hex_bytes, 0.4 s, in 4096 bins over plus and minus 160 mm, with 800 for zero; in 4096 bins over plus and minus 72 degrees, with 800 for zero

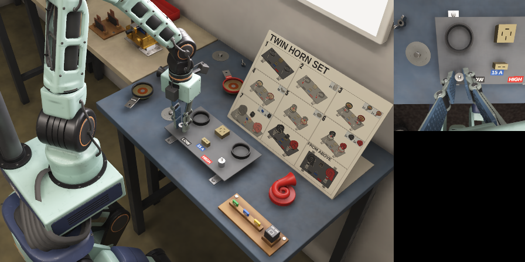R -40 994 991, 0 100 -1, 82 0 -57, 17. Base. Camera 1056, 0 72 69, 100 -1 0

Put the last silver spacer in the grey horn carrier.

8017FD836800800800F21800800800
